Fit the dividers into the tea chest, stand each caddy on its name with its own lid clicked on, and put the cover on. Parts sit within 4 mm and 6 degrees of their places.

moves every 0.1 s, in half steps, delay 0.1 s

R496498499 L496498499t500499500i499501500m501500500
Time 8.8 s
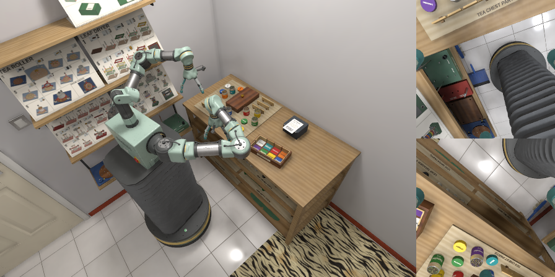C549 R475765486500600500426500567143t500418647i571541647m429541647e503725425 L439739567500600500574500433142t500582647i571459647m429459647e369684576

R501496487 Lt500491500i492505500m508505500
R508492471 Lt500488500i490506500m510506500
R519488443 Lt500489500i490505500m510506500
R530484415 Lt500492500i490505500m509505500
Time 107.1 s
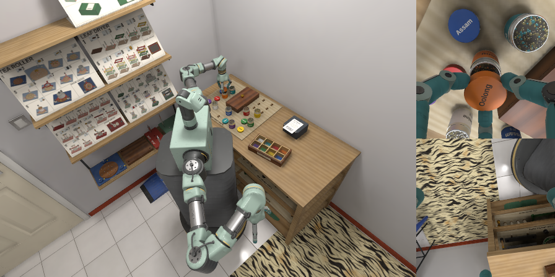C549 R510759350500600500504500600143t500418647i571541647m429541647e459723307 L486799631500600500595500530042t500528646i524486646m474485646e427731594

hold
hold
hold
hold
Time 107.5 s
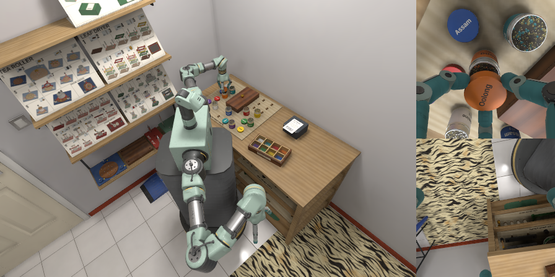C549 R511760349500600500505500600143t500418647i571541647m429541647e459723307 L487798630500600500595500530042t500528646i524486646m474485646e428731594

hold
hold
hold
hold
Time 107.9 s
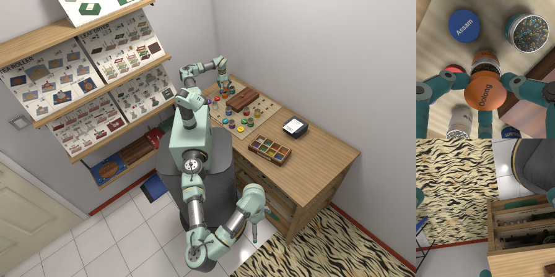C549 R510759350500600500505500600143t500418647i571541647m429541647e459723307 L487799631500600500595500530042t500528646i524486646m474485646e428731594

hold
hold
L497508503500508500500
L498518506500516500500
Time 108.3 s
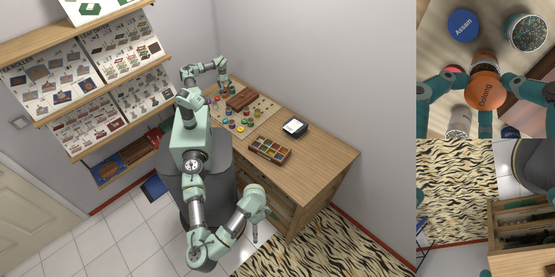C549 R510760349500600500505500600143t500418647i571541647m429541647e459723307 L487799630500600500595500530042t500528646i524486646m474485646e428731594

L498526506500516500500
L499528502
L499526502
L498524499
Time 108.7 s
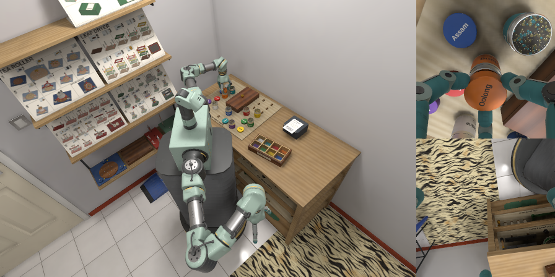C549 R510760349500600500505500600143t500418647i571541647m429541647e459723307 L487803631499600500597501523042t500528646i524486646m474485646e429731594

L498516499
hold
hold
hold
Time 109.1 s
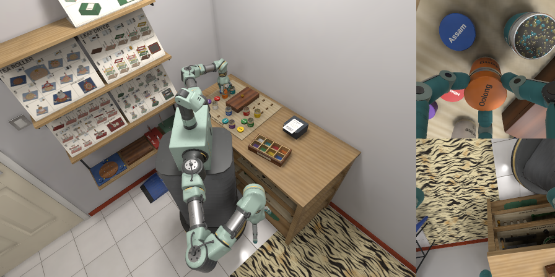C549 R510760349500600500505500600143t500418647i571541647m429541647e459723307 L487806631500600500597500523042t500528646i524486646m474485646e429732594

hold
L498506499t500470484i464521475m538524473
L498516499t500463477i457525464m544527462
L498524499t500462476i456526463m545528460
L498528499
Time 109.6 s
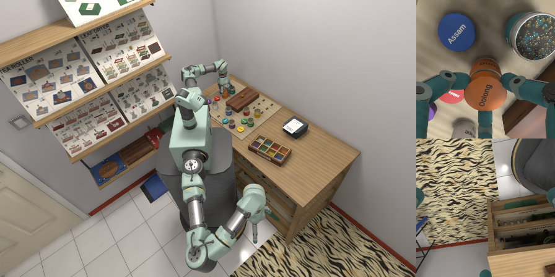C549 R510760349500600500505500600143t500418647i571541647m429541647e459723307 L487807631500600500597501523041t500527645i524486645m474484646e430733594

L496530499i456526463
L496534499t500462476i456526462m545527463e504518500
L496534500
L496530500
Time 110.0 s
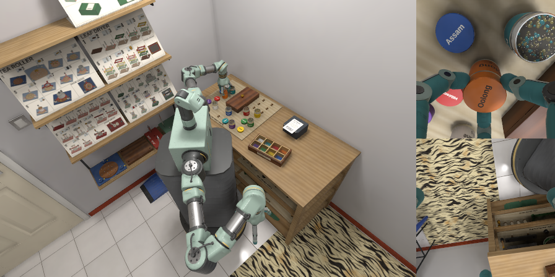C549 R510760348500600500505500600143t500418647i571541647m429541647e459723307 L487808631500600501597499523041t500527645i525486645m476483645e430733594

L496518500497502501500
L496502500
L496486500
L496470500
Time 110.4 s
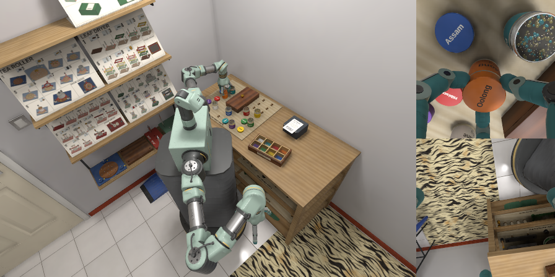C549 R510760349500600500505500600143t500418647i571541647m429541647e459723307 L487808631500600500597500523041t500526645i526486645m477482645e430734594

L496456500
L496450499
L497460497
L497474497
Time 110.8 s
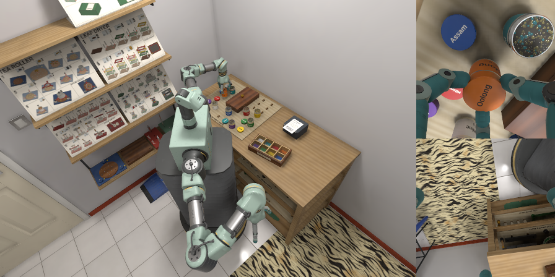C549 R510760350500600500505500600143t500418647i571541647m429541647e459723307 L487803632500600500597500522041t500526645i526487645m477482645e429732594

hold
hold
hold
hold
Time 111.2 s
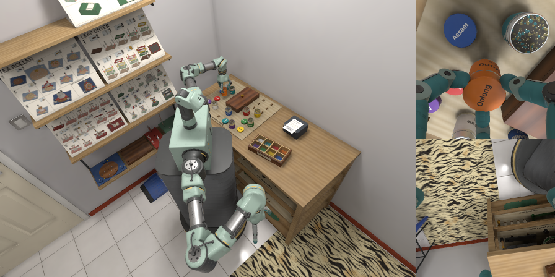C549 R510760349500600500505500600143t500418647i571541647m429541647e459723307 L487801631500600500597500522041t500526645i526487645m477482645e429731594

L504472489t500465479i456524465m541528466
L512450475t500468482i459522470m538527471e494494498
L529438445t500470485i461521474m536525475
L542440418t500471486i463520476m534524477
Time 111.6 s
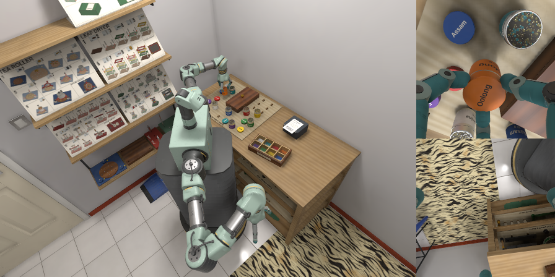C549 R510760350500600500505500600143t500418647i571541647m429541647e459723307 L488797630500600500597500522041t500527645i526487645m476482645e428730594

L556456393t500472486i464519478m533523478
L562470378t500473486i466518479m532521479
L568482370t500473487i467518480m532521480e531506508
L569490366t500474488m531520481
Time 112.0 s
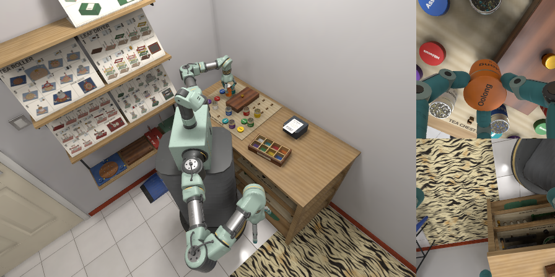C549 R510760349500600500505500600143t500418647i571541647m429541647e459722307 L497791614500600500598500522041t500528645i525487645m476483645e429728594

L569494366
L569496366i468517481m531520482
L567496365t500474488
L567498365i468517482m530519482
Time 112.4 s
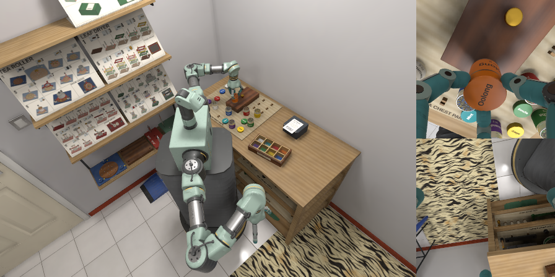C549 R510760349500600500505500600143t500418647i571541647m429541647e459723307 L507790594500600500597500522042t500528645i526487645m476483645e436729596

L569496366m531519482
L569496366
L570496364
L568498364
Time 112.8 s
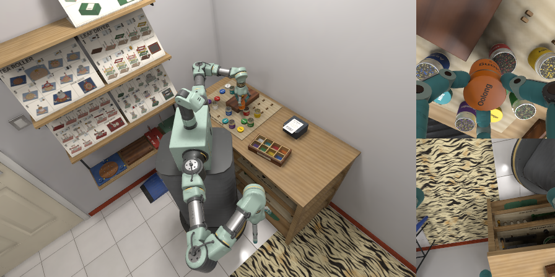C549 R510760349500600500505500600143t500418647i571541647m429541647e459723307 L518790574500600500597500522042t500528645i526487646m476483645e450728598

L568498364
Re501500503 L567498365e644482474
L569496366e648480465
L569496366e651478453
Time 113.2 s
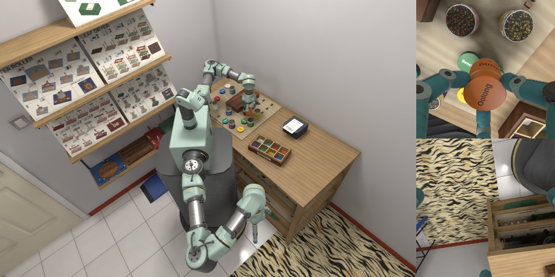C549 R510760349500600500505500600143t500418647i571541647m429541647e459723307 L529790554500600500598500522042t500528645i526487646m476483645e470726596

L569496366
L569496366
L569496366
L569496366
